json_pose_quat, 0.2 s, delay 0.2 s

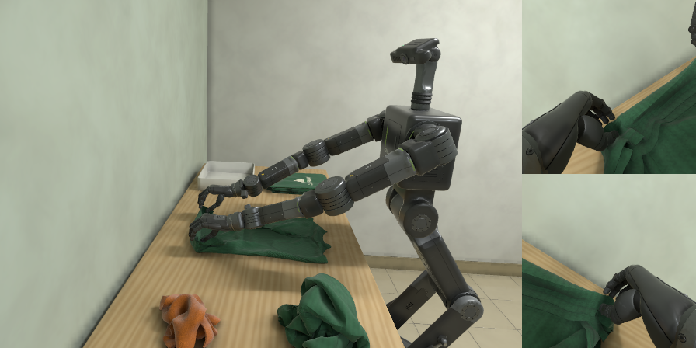R 760 -141 62, 57 7 -82, 82 -1 57, 18, tips 15 30 125, 21 62 125, 4 63 126, -13 61 121, -28 64 110. L 740 101 46, 57 -7 -82, -82 1 -57, 20, tips 15 -29 125, 22 -63 125, 4 -64 125, -12 -63 122, -28 -65 109. Base. Camera 500 1366 678, 2 -96 -29, -100 -4 5
{"right": {"position": [0.760, -0.141, 0.062], "rotation": [0.189, 0.669, 0.679, 0.236], "gripper": 0.018, "thumb": [0.015, 0.030, 0.125], "index": [0.021, 0.062, 0.125], "middle": [0.004, 0.063, 0.126], "ring": [-0.013, 0.061, 0.121], "little": [-0.028, 0.064, 0.110]}, "left": {"position": [0.740, 0.101, 0.046], "rotation": [0.189, -0.665, 0.683, -0.235], "gripper": 0.020, "thumb": [0.015, -0.029, 0.125], "index": [0.022, -0.063, 0.125], "middle": [0.004, -0.064, 0.125], "ring": [-0.012, -0.063, 0.122], "little": [-0.028, -0.065, 0.109]}, "base": [0.000, 0.000, 0.000]}

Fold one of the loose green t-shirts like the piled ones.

{"right": {"position": [0.761, -0.142, 0.070], "gripper": 0.030, "thumb": [0.015, 0.022, 0.124], "index": [0.021, 0.072, 0.125], "middle": [0.004, 0.071, 0.125], "ring": [-0.012, 0.072, 0.121], "little": [-0.028, 0.074, 0.110]}, "left": {"position": [0.740, 0.102, 0.055], "gripper": 0.032, "thumb": [0.015, -0.021, 0.124], "index": [0.021, -0.073, 0.125], "middle": [0.004, -0.073, 0.125], "ring": [-0.012, -0.073, 0.122], "little": [-0.028, -0.076, 0.109]}}
